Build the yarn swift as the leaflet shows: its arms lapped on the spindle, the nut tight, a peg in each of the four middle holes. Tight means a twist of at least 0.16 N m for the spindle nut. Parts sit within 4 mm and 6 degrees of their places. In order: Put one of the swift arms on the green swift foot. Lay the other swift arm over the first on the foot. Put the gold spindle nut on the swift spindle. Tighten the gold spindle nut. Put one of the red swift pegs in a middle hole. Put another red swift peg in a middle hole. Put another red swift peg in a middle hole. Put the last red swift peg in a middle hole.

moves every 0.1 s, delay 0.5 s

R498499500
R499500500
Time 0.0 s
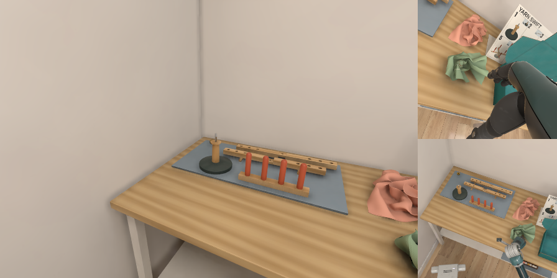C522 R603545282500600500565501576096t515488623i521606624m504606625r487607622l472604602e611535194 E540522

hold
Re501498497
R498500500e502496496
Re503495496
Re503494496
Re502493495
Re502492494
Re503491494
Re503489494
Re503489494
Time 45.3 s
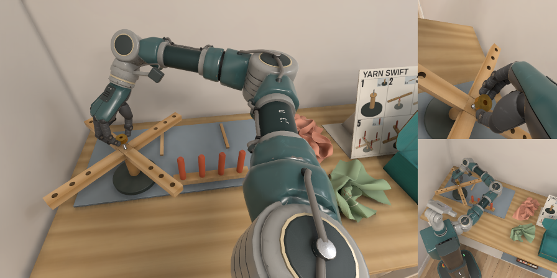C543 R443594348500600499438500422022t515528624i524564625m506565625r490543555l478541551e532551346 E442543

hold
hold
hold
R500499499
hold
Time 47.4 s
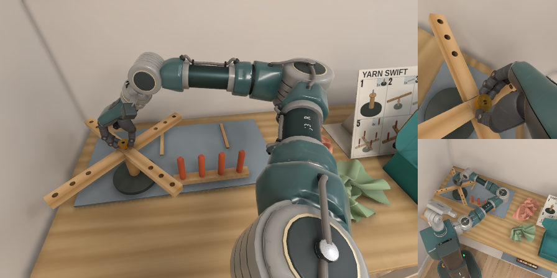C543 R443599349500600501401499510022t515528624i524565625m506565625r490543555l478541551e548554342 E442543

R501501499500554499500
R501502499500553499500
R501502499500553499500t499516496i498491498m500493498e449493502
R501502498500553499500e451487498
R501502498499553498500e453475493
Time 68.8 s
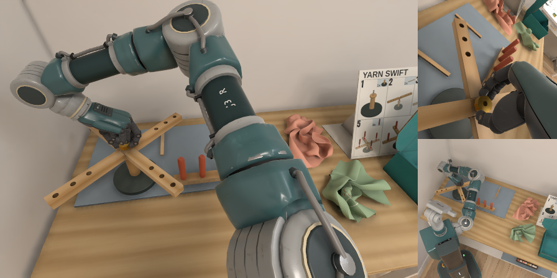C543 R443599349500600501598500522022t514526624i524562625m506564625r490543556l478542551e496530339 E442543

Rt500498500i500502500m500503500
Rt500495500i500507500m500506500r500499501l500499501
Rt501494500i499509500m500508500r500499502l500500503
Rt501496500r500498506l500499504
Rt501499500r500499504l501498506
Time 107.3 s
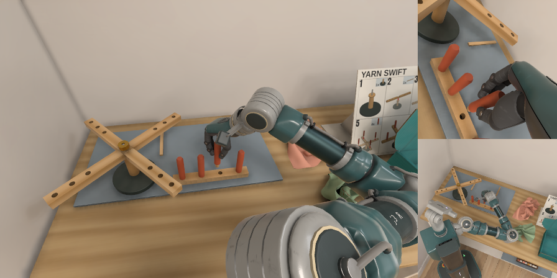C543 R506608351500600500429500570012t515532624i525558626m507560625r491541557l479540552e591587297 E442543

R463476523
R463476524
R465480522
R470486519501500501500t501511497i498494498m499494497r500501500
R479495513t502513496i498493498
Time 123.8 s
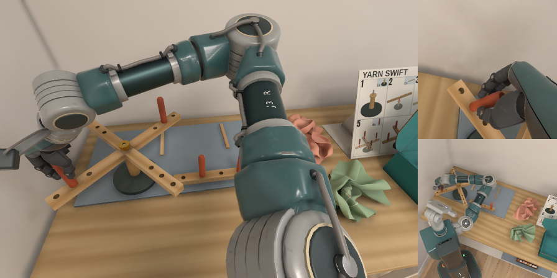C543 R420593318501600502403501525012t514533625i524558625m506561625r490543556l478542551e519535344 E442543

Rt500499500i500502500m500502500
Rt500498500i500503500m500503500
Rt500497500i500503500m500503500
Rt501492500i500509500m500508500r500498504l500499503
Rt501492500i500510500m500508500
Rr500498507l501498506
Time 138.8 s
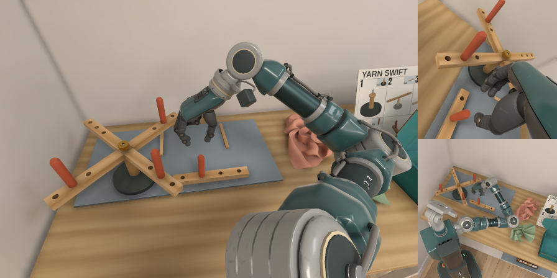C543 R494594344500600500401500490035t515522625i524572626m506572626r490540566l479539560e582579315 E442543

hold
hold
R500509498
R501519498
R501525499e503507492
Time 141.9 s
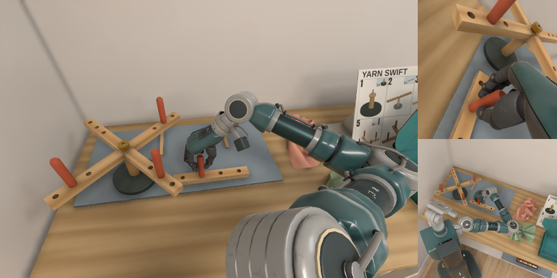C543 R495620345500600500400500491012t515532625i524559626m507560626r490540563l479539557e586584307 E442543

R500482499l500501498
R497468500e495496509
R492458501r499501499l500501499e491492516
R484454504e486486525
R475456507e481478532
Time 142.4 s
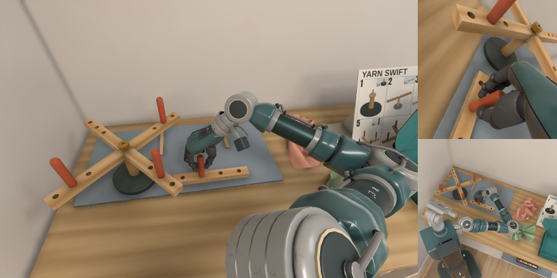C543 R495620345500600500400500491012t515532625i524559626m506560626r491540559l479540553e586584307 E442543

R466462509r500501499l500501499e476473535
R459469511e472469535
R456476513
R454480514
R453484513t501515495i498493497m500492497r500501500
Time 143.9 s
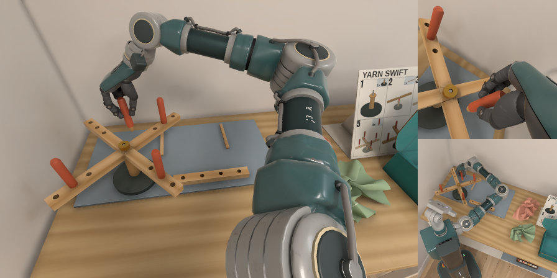C543 R442583362501600500400501491012t515533625i524559625m506560626r490543556l478542551e545545342 E442543

R478506507e474502499
R490507503
R497506500
R500504499
hold
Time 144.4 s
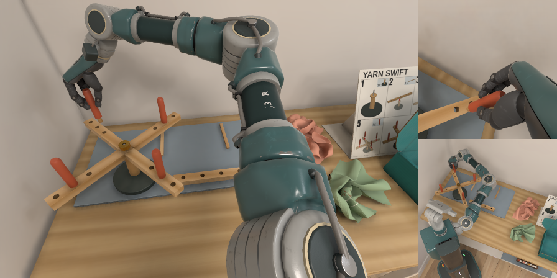C543 R418582370501600499400501491012t515533625i524559625m506560626r490543556l478542551e519536344 E442543

hold
hold
hold
hold
R501499498
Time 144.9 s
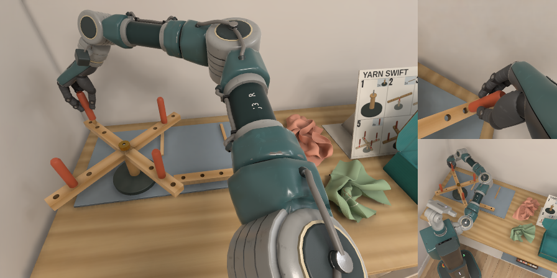C543 R413585371500600500400500491012t515533625i524559625m506560626r490543556l478542551e512537344 E442543

hold
hold
R502504498502500501500
R503509497503500502500
R503509497
R501507498
R500506499
R500505498
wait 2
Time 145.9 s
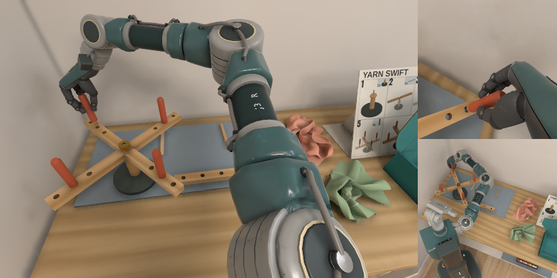C543 R414588371499600502400499491012t515533625i524559625m506560626r490543556l478542551e515538344 E442543

hold
R501504499
R500509498499500500500
R499508497
R498503495
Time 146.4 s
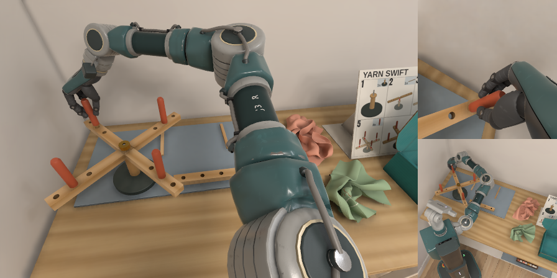C543 R414590371498600502400499491012t515533625i524559625m506560626r490543556l478542551e515539344 E442543

R498499495
hold
hold
hold
Rt501508498i499496499m500496498
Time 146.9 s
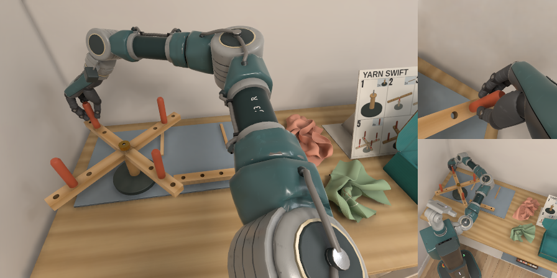C544 R414593371499600501400499491012t515533625i524559625m506560626r490543556l478542551e514541345 E442543

Rt499500500i500499500m500499500
Rt500499500i500501500m500501500
Rt500499500i500502500m500502500
Rt500499500i500503500m500503500
Rt500498500i500503500m500503500
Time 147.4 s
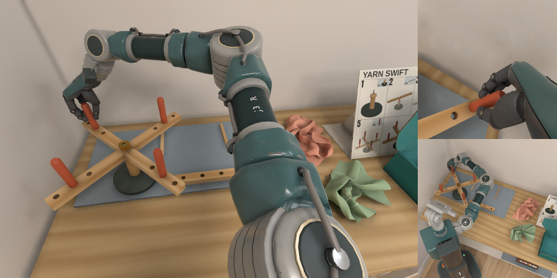C543 R413593370498600501400499491012t515533625i524559625m506560626r490543556l478542551e514540345 E442543

Rt500493500i500508500m500508500r500498503l500498503
Rt501488500i500513500m500512500r500497504l500499503
Rt501486500i500515500m500514500r500498506l501498506
Rm500510499l500500504
Rr500500503l500500503
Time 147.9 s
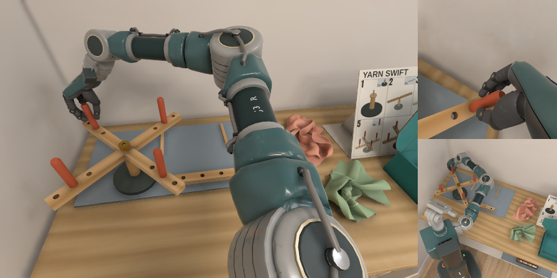C543 R414593370498600501400499491018t514530625i524562626m506563626r490543556l478542551e514540345 E442543

Rr500500502l500500502
Rr500500502
Rr500500502
Rr500500502l501500501
hold
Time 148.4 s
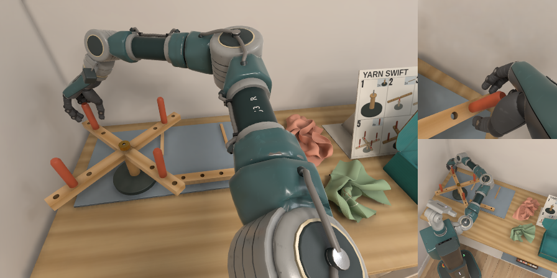C543 R414593370498600501400499491048t515515625i524578626m506579625r490540562l478540557e514540345 E442543

hold
Rl500499501
R501493498
R501483498
R501471498e499488497
R500461498
R502454498
R507453496
R515459494e509487497
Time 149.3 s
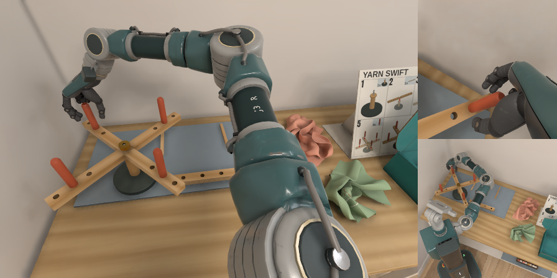C544 R414590370498600501400498491050t515514625i524579626m506580625r490540566l479539560e514540344 E442543

R523471491e519491498
R524482491e520497500
R519491493e517501500
R511495494
R507498495
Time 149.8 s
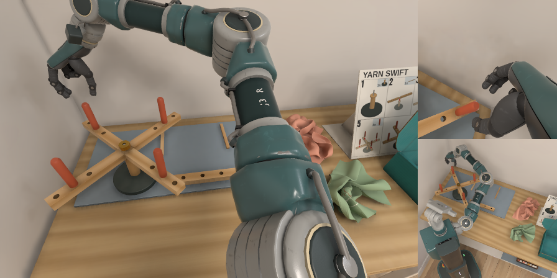C543 R416570369498600502400498491050t515514625i524579626m506580625r490540566l479539560e515533343 E442543

R504498497
hold
hold
hold
hold
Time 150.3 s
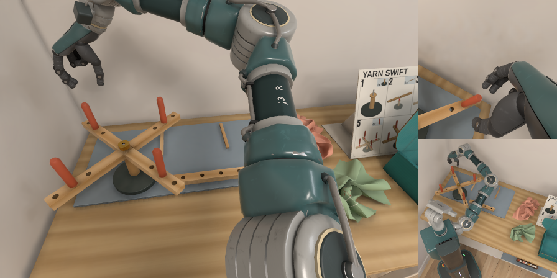C543 R424563366498600501400498491050t515514625i524579626m506580625r490540566l479539560e523530342 E442543

hold
hold
hold
hold
hold
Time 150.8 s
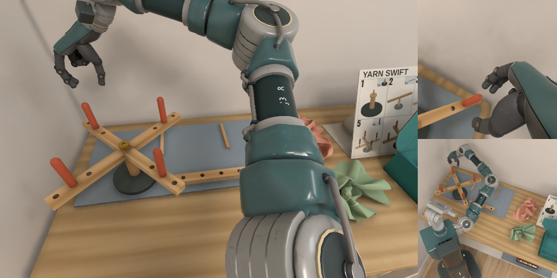C543 R425563366498600501400499491050t515514625i524579626m506580625r490540566l479539560e525531342 E442543

hold
R501499498
hold
hold
hold
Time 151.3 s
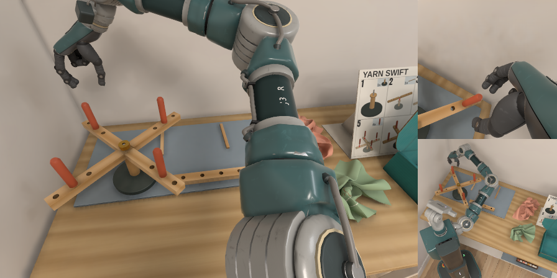C543 R425563366498600501400499491050t515514625i524579626m506580625r490540566l479539560e525531342 E442543

done
